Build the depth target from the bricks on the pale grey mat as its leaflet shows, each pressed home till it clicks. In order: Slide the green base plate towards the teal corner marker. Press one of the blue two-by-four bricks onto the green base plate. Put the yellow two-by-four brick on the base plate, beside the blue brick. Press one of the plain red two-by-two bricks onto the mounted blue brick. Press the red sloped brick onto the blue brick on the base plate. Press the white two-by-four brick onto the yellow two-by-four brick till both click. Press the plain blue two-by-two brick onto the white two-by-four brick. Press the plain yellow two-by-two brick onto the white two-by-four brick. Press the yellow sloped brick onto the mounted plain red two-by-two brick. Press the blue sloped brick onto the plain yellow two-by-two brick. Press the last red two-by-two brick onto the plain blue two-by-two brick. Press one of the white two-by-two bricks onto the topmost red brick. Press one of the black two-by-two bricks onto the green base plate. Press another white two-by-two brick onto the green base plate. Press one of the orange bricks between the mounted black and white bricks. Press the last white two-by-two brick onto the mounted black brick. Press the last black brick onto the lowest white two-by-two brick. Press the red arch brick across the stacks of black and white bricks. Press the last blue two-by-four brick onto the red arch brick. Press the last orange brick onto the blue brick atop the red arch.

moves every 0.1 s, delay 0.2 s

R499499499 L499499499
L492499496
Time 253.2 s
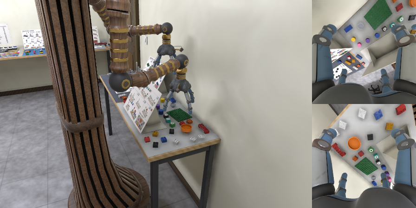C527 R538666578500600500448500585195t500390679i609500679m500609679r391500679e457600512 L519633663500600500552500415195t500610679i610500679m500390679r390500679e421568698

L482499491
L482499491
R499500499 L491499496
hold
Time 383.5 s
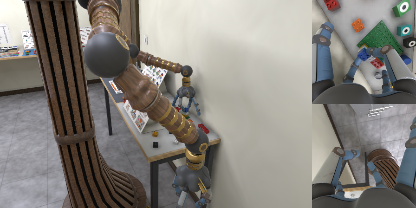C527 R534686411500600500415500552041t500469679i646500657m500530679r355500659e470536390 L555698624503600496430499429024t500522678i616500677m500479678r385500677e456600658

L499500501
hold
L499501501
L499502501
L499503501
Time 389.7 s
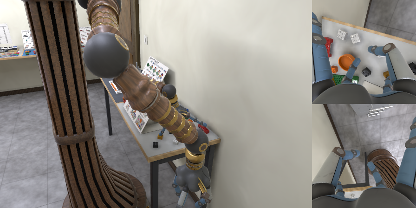C527 R534686411500600500415500552041t500469679i646500657m500530679r355500659e470536390 L542699552532595495485500401040t500530679i644500659m500470678r359500662e441619623

Lr493500492
L498498501r493500491
L498490501r492500490
L492487501500500500500r492500490e495501502
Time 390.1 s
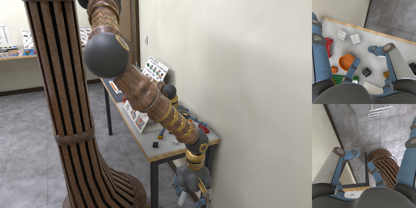C527 R534686411499600500415500552041t500469679i646500657m500530679r355500659e470536390 L543699552532594495485500401040t500530679i644500659m500470678r357500660e441619623

L479490504500502504500r497500496e492502502
L467497506501504509500r499500499e486504500
L457504508503505512500e484505497
L454508507503505513500r498500498e485505496
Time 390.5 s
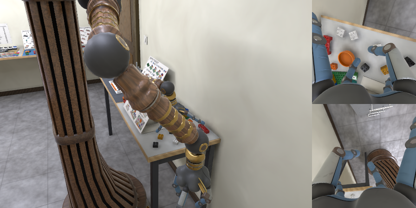C527 R534686411500600500415500552041t500469679i646500657m500530679r355500659e470536390 L534695553526596495482499402040t500530679i644500659m500470678r356500659e435620623

L457508507503504513500
L462508507503504512500
L468507506503503510500
L475505506503502508500e498500500
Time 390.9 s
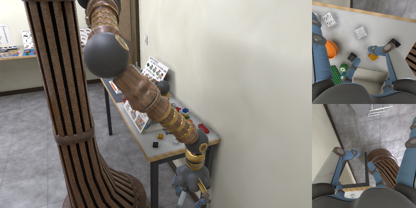C527 R534686411500600500415500552041t500469679i646500657m500530679r355500659e470536390 L516699556509600497475499403040t500530679i644500659m500470678r358500661e426623620

L482503505502502505500r497500497e501500502
L488502503501501503500
L493501503501500502500
L497500502r497500497
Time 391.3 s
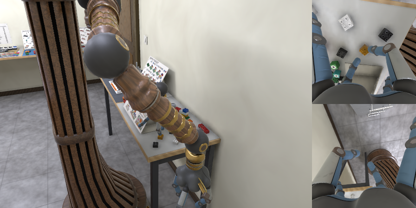C527 R534686411499600500415500552041t500469679i646500657m500530679r355500659e470536390 L508701557501600499473500404040t500530679i644500659m500470678r358500662e424623620

hold
Lr497500497
Lr497500497
Lr497500497
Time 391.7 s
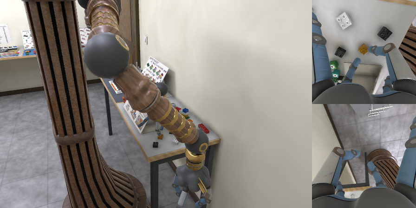C527 R534686411500600500415500552041t500469679i646500657m500530679r355500659e470536390 L508701557500600500473500404040t500530679i644500659m500470678r360500663e424623620

L498500502r494500494
L497500502
hold
hold
hold
